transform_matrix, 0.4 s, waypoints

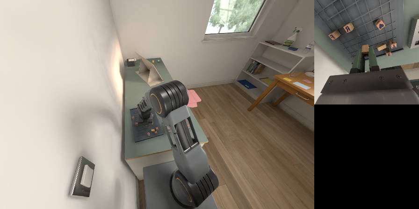R 465 143 80, 0 0 -100, -12 -99 0, 14. Base. Head -11 46. Camera 19 151 746, 68 -14 -72, -20 -98 0
matrix: 0.993 -0.122 0.001 0.465 -0.122 -0.993 0.002 0.143 0.001 -0.002 -1.000 0.080; gripper: 0.014
base: 0.000 0.000 0.000
head: -0.201 0.800

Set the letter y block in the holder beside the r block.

matrix: 0.604 -0.797 0.004 0.439 -0.797 -0.604 0.004 0.067 -0.001 -0.005 -1.000 0.080; gripper: 0.009
head: -0.212 0.784
